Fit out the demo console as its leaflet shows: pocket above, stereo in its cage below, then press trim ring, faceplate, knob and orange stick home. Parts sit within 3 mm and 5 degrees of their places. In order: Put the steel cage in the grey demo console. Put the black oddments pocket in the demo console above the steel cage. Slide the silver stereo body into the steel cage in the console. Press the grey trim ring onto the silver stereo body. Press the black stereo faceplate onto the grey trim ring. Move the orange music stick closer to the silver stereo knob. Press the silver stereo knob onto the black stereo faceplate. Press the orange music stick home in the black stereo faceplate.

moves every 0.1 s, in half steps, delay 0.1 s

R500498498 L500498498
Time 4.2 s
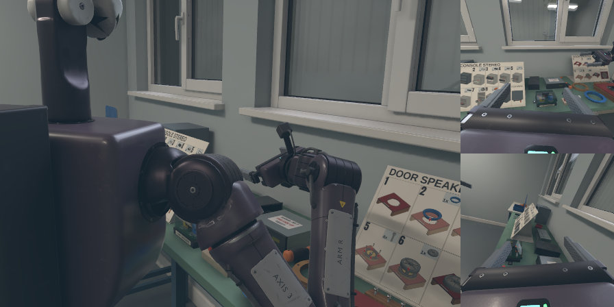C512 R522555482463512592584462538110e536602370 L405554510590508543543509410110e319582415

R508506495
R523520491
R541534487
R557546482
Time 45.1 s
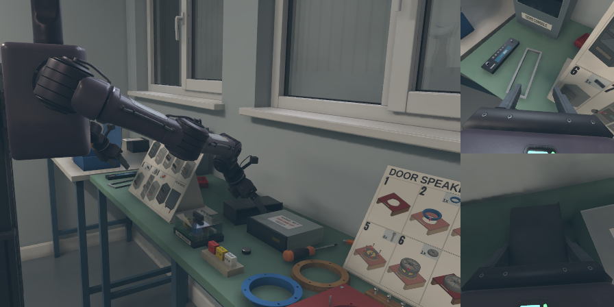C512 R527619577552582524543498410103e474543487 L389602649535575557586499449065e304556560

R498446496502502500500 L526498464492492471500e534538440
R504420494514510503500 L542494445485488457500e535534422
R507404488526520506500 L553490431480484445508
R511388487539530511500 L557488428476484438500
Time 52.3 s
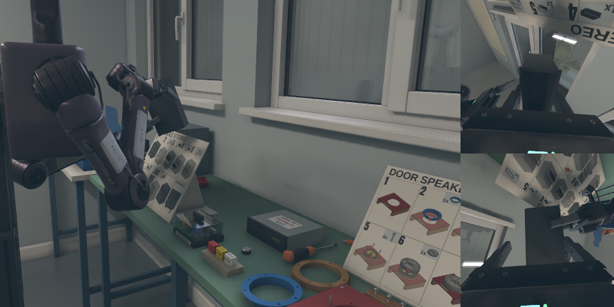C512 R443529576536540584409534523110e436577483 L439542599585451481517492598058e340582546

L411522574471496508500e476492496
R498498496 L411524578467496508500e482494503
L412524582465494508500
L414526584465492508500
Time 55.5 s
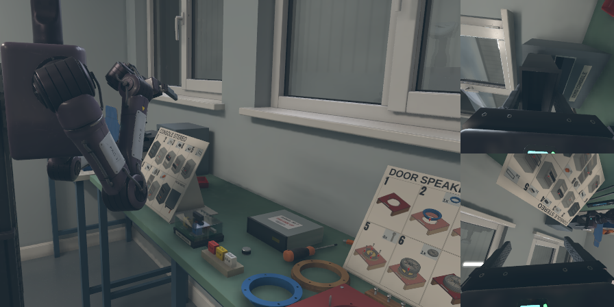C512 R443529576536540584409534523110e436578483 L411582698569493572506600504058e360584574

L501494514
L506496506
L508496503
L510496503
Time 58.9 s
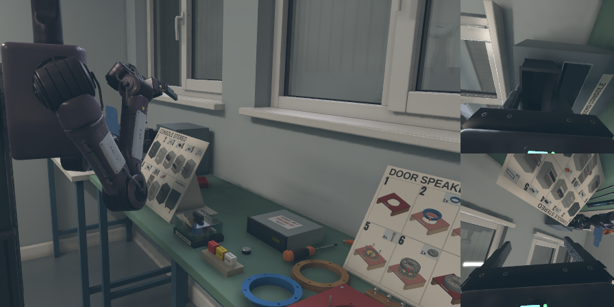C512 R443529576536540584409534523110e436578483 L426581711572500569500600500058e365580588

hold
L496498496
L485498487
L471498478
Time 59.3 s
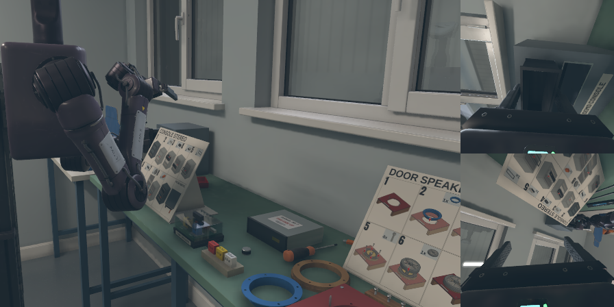C512 R443529576536540584409534523110e436578483 L425581710572500569500600500066e365580587

L460498475502502500500
L455496479502506500500
L464498500500514500500
L472498522500520500500
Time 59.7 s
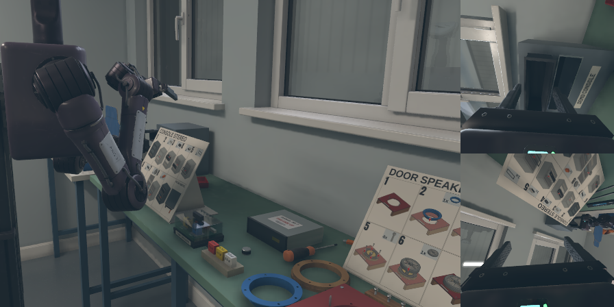C512 R443529576536540584409534523110e436578483 L416581707576499565500600501066e358580587

L478498529500520500500
L485496521500518502500
L489494509
hold
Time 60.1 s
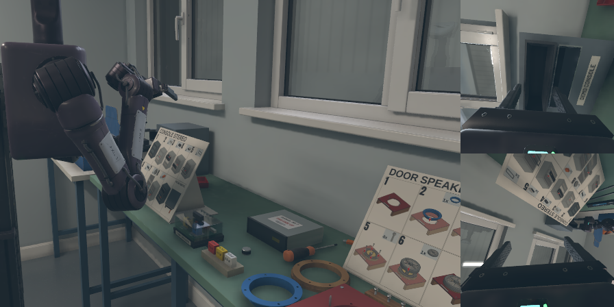C512 R443529576536540584409534523110e436578483 L413581713583500556500600501066e352572599

hold
L500498496500500500480
hold
hold
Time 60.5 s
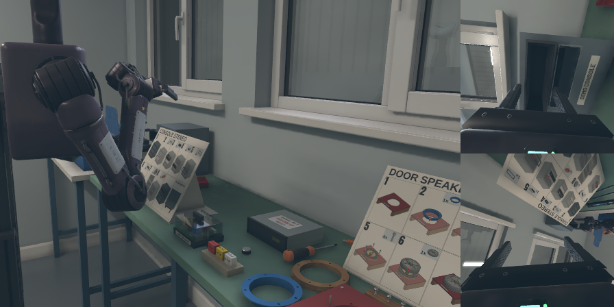C512 R443529576536540584409534523110e436578483 L413581712583500556500600500066e352572599

hold
hold
hold
L500496498
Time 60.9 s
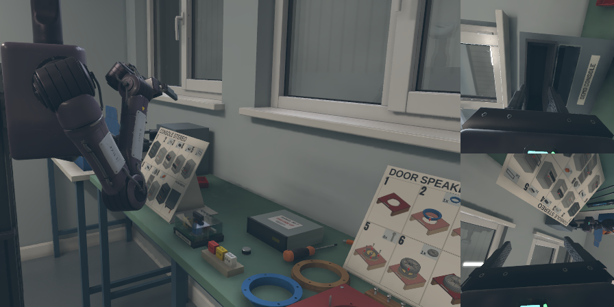C512 R443529576536540584409534523110e436578483 L413581712583500556500600500046e352572599

L506496502
L514496507
L523496512
L529498516
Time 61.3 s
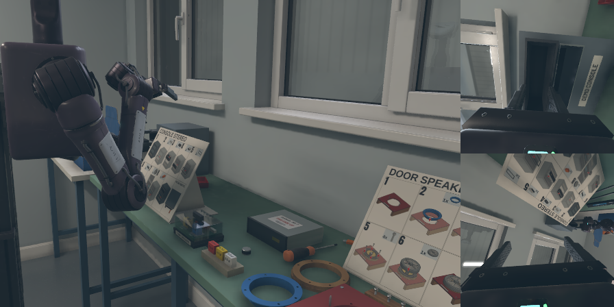C512 R443529576536540584409534523110e436578483 L416580715583500556500600500046e354571601

L531498518
L529496518
L523496514
L516498507
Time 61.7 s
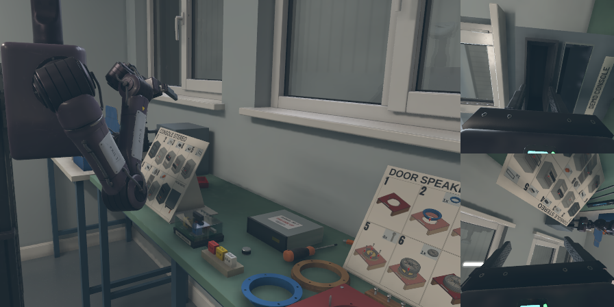C512 R443529576536540584409534523110e436578483 L423581719583500556500600500046e357568606

L510496505
L510496503
hold
hold
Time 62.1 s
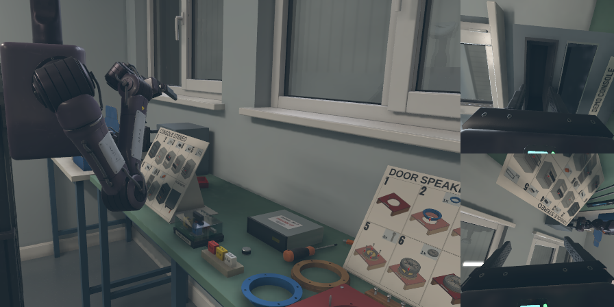C512 R443528576536540584409534523110e436578483 L424581720583500556500600500045e358567607

hold
R505512492500496496500 L485496487
R507526486500494494497 L466496472
R509536479499492492500 L457490455504502504500
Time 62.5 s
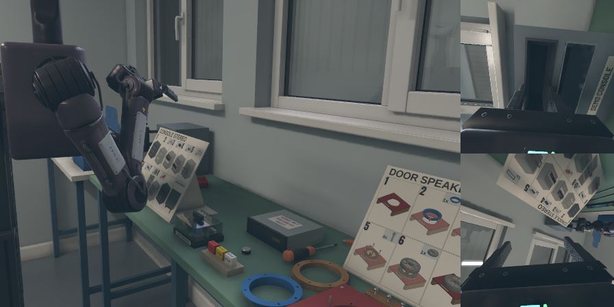C512 R444532575535539585409536521110e439578478 L421581718583500556499600500046e356569604

R510540475499488490495 L462478443511504509503
R512550473499486486505 L497460430527510522500
R518556471499486484500e635432367 L535444420540516535506
R526562466497484486500e614412357 L560434416546520539500e484510477
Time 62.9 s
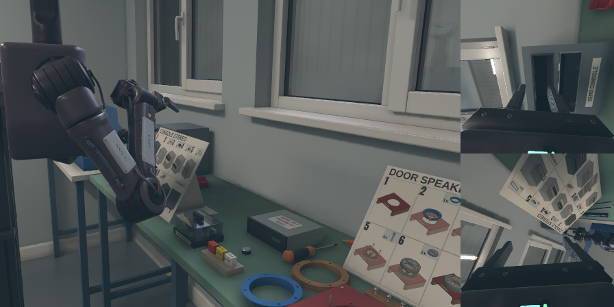C512 R447543570531537588412546512105e458571455 L419573703586504550484597519052e350575594

R525564462497482484495e571412366 L564434412549522539503
R525562460495484482500e532430382 L560434412551524540500
R523560457495484480492e503450400 L560438410553526540503
R523558455495484480500e490458411 L562438410556528538500
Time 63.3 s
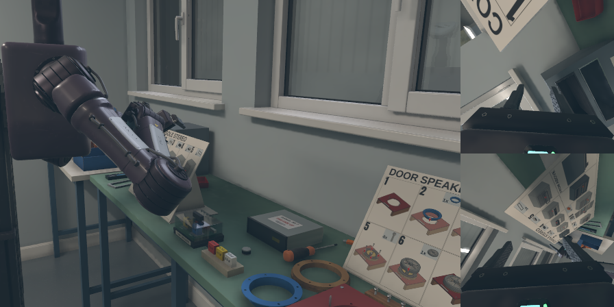C512 R453557562525537590418558499097e467556429 L434559684591515538464573558058e345574593

R527558456495484480500e483462421 L564442408556528536503
R531556454493484478500e483460431 L566446406556530534500
R531554450491486477495e484456439 L567448404558532532503
R533554450491486477500 L567452404560534530500
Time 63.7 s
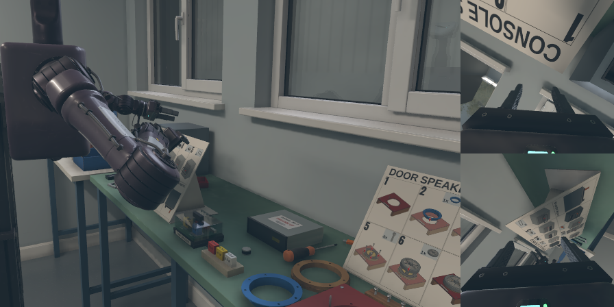C512 R460569552520538590430570487092e463547412 L448547664593525526467530590064e341569600

R535550450492484475497 L567454402560536528503
R536548448490484475500 L569458400560536528500
R538548448488486475497 L569464400560538526504
R542546449488486473500 L569470400561540524500
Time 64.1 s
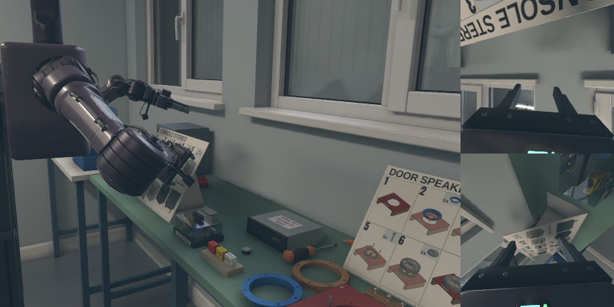C512 R468580541517541589447580473086e460537403 L464538642592536514493480598071e342556613

R544542449488484473497 L567474400561542524503
R543536451486484475500 L562480406557540522500
R543530457488486475500 L556486416551538517504e582462536
R547530457486486473500 L558492412551540517500e609492517
